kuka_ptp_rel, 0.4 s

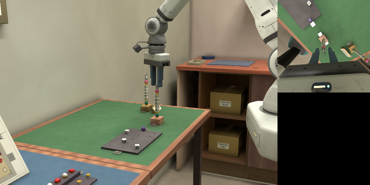R joints 24 24 112 0 43 113, 503 -196 167, 0 0 -100, 69 -73 1, 30. Torso joints 572. Base. Camera 358 1130 430, 16 -96 -22, -99 -16 -2

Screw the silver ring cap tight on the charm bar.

PTP_REL {A1 0.01, A2 -7.87, A3 0.49, A4 0.01, A5 7.34, A6 -0.03}
GRIP(49.6)
